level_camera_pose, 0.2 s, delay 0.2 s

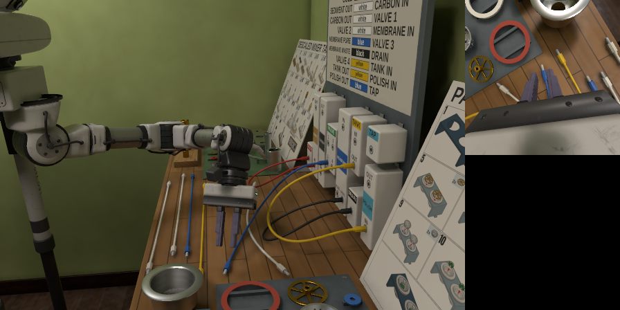R -31 439 741, -13 86 -49, -97 -1 25, 20. Base. Camera 505, -1 31 95, 100 4 0
R492610435487586451403499525020 B500500500

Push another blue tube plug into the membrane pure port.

R492614435487587452403499524020
